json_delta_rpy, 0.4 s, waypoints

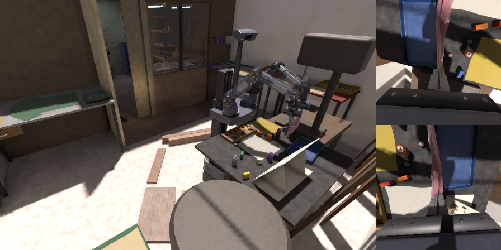R 589 -114 1033, 14 0 -99, 99 2 14, 2. L 585 59 1032, 15 0 -99, -99 -2 -15, 2. Base. Camera 989 -1538 1759, -64 58 -51, 67 74 0

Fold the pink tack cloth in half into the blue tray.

{"right": {"position": {"x": 4.8, "y": 7.3, "z": -0.5}, "rotation": {"roll": 0.1, "pitch": -0.6, "yaw": 0.0}, "grip": 0.01}, "left": {"position": {"x": 4.8, "y": 7.7, "z": -0.1}, "rotation": {"roll": 0.1, "pitch": 0.0, "yaw": 0.0}, "grip": 0.00}, "base": {"forward": -0.1, "left": -0.1, "turn_left": 0.0}}
